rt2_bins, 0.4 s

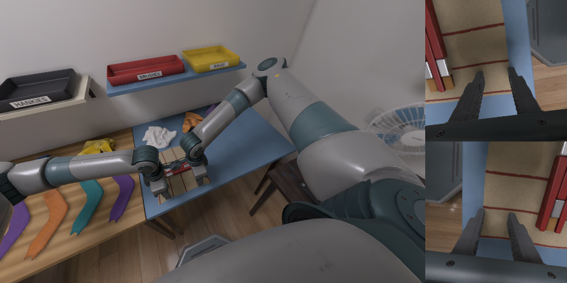R 433 -87 24, 1 -1 -100, 100 0 1, 39. L 430 64 25, 0 0 -100, -100 0 0, 41. Base. Head -23 49. Camera 128 -30 651, 60 -25 -76, -38 -92 0

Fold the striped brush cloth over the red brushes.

0 128 128 122 128 128 128 176 128 129 122 128 128 128 174 128 128 128 128 128
